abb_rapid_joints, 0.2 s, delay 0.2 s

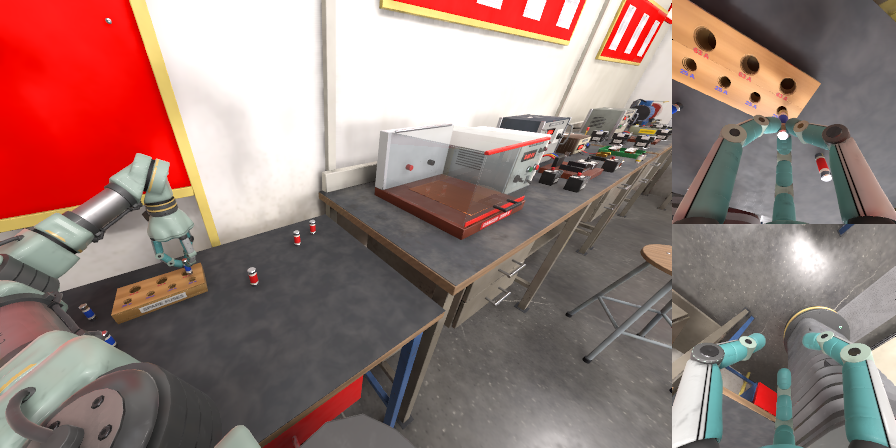R joints 135 42 -126 117 -88 88 37, 423 -208 960, 0 -1 -100, -100 3 0, 50, tips 0 -33 146, 29 16 147, -28 17 147. L joints 103 107 -83 91 -147 139 -29, 215 690 896, 0 0 -100, 75 67 0, 8, tips 0 11 145, 11 -6 146, -11 -6 146. Torso joints 239. Base. Head 40 30. Camera 102 69 1300, 66 55 -51, 64 -77 0
T_ROB_R: MoveAbsJ [135.4,41.8,-125.8,117.2,-87.9,88.1,37.1], vmax, fine, tool0;
T_ROB_R: g_MoveTo 49.7;
T_ROB_R: Set_thumb [0.0,-32.7,146.3];
T_ROB_R: Set_index [28.5,16.4,146.8];
T_ROB_R: Set_middle [-28.4,16.7,146.9];
T_ROB_L: MoveAbsJ [102.8,107.2,-83.1,90.8,-147.4,139.3,-28.9], vmax, fine, tool0;
T_ROB_L: g_MoveTo 7.8;
T_ROB_L: Set_thumb [0.0,10.8,145.4];
T_ROB_L: Set_index [11.0,-6.0,145.8];
T_ROB_L: Set_middle [-10.9,-5.9,145.6];
Set_torso [239.4];
Set_base [0.0,0.0,0.0];
Set_head [39.9,30.0];

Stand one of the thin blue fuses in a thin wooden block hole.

T_ROB_R: MoveAbsJ [135.3,41.8,-125.8,117.3,-88.0,88.0,37.2], vmax, fine, tool0;
T_ROB_R: g_MoveTo 49.8;
T_ROB_R: Set_index [28.3,16.1,146.0];
T_ROB_R: Set_middle [-29.1,16.7,146.1];
T_ROB_L: MoveAbsJ [102.2,108.0,-84.4,92.1,-144.6,135.9,-25.9], vmax, fine, tool0;
T_ROB_L: g_MoveTo 4.6;
T_ROB_L: Set_thumb [0.0,-5.2,136.3];
T_ROB_L: Set_index [-12.7,4.3,129.8];
T_ROB_L: Set_middle [10.3,6.8,130.6];
Set_base [-0.1,-0.1,0.0];
